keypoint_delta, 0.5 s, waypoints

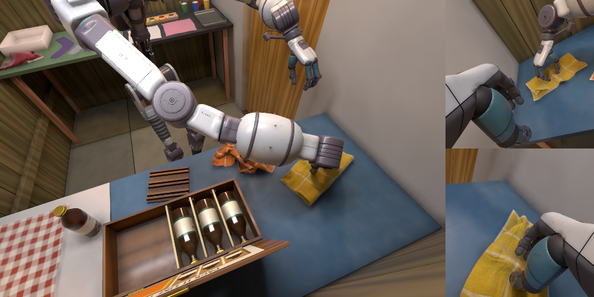R 336 696 433, 0 100 0, 76 0 65, 34, tips 21 31 153, 30 85 155, 6 84 154. L 293 517 731, 11 98 -14, -56 18 81, 45, tips 21 -25 153, 30 -91 155, 6 -91 154. Base. Camera 717, -5 79 61, 100 6 0

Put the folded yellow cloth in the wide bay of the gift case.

R499505499511500510486500489t500508500i500491500m500491500 L501500499t500500500i500501500m500500500 B500500500
